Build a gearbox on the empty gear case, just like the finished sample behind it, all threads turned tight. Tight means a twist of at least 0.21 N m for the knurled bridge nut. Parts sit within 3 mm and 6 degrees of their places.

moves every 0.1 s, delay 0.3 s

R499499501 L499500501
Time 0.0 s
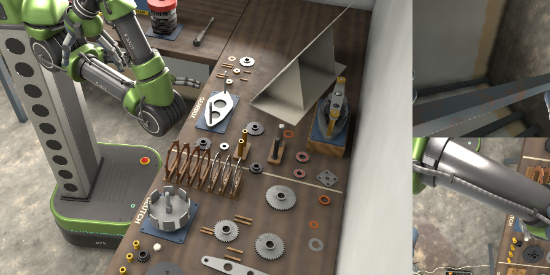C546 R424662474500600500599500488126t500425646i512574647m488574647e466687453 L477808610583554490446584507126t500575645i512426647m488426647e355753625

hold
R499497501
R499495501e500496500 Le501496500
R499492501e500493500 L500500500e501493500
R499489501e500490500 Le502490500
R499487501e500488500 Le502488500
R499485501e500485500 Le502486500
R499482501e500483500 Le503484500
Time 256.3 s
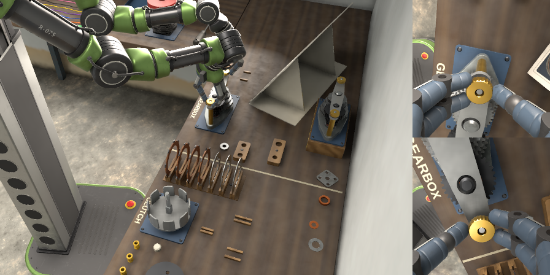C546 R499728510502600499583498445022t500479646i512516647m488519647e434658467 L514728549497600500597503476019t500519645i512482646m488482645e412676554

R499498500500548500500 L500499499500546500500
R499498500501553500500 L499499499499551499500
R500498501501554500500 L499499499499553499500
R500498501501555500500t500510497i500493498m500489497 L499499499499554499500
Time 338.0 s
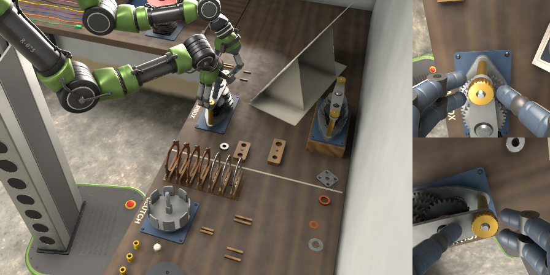C546 R499728511499600498449498414037t500472646i512527647m488525646e413671459 L513729549497600501588503453031t500525645i512476647m488477646e413675555

hold
Ri500499500
hold
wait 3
R498500499
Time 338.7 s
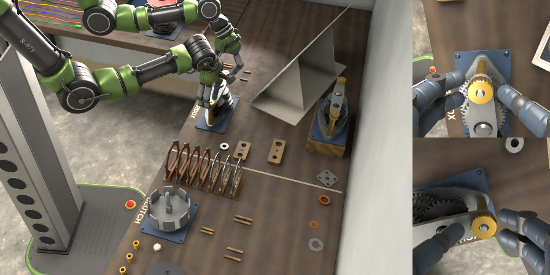C546 R499728510499600498449498414033t500474645i512525647m488525646e413671459 L514729549497600501588503453032t500525646i512476647m488476646e413675555

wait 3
R499499499i500499500
R499498499500499500500t500504499i500496499m500497499
Rt500500501i500499500m500499500
R499498499500495500500t500505499i500496499m500496499
R499498500500480500500t500499500i500501500m500500501
R499496500500462500500t500499500
R499496500500450500500
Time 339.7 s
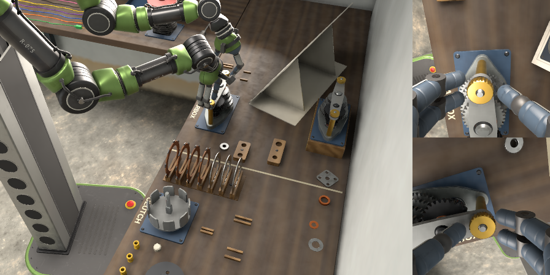C546 R499728510499600498449498414030t500476645i512523646m488524646e413671459 L514729549497600501588503453032t500525646i512476647m488476646e413675555

R498496500500444500500
R498498499501442500500
R498498499501442500500
R498499499501442501500 L499499499
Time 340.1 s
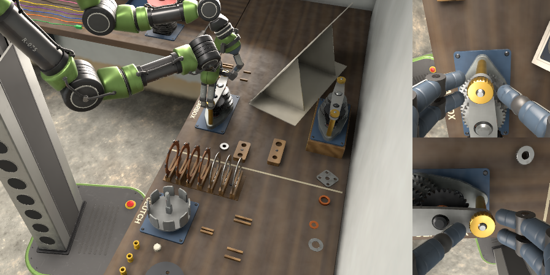C546 R499728510500600497489497401031t500475645i512523646m488524647e419668461 L513729549497600501588503453032t500525646i512476647m488476646e413675555

R498499499500442501500
R499501499500442500500
R499503498500445500500
R499503499500461501500
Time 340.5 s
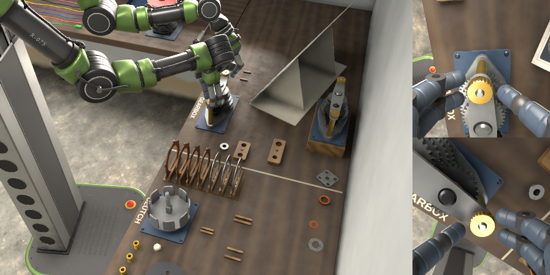C546 R499728510502600497547497412031t500475645i512523646m488524647e426664463 L514729549497600501588503453032t500525646i512476647m488476646e413675555

R499501499500479501500
hold
hold
hold
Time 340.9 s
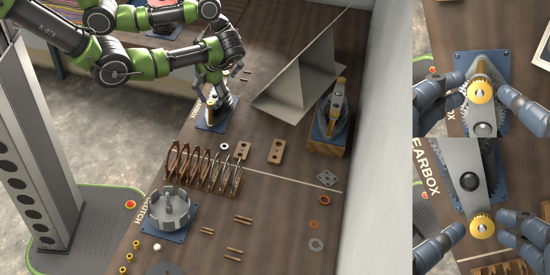C546 R499729510503600499591497458031t500475645i512523646m488524647e436656469 L514729549497600501588503453032t500525646i512476647m488476646e413675555

hold
Rt500504500i500496500m500494499
R498499499500501500500
R498499499500502500500t500505500i500496500
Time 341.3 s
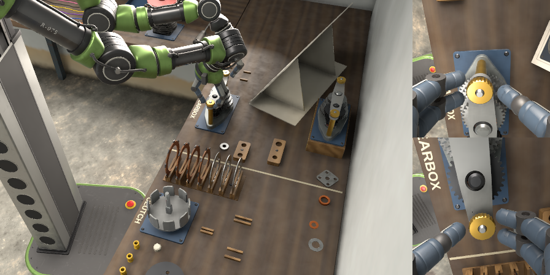C546 R499729510502600499592497462031t500475645i512523646m488524647e436656469 L514729549497600501588503453032t500525646i512476647m488476646e413675555

Rt500504500i500496500m500495500
R499499499500502500500t500505500i500501500
R499499499500502500500t500507497i500495498m500495498
Rt500522489i500482493m500483493
